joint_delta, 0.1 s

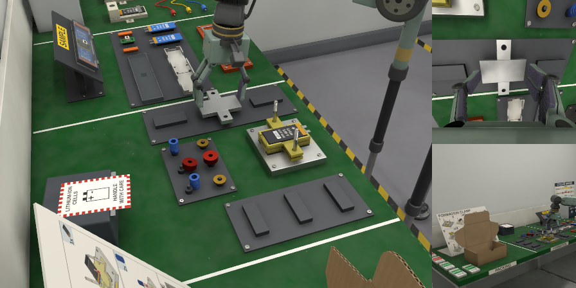R joints 39 95 -78 114 -88 94 -26, 681 144 41, 13 4 -99, 97 18 14, 88. Torso joints 574. Base. Camera 758 946 589, -6 -76 -65, -99 11 -3

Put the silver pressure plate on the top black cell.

R478499489457530521482515 B500500500
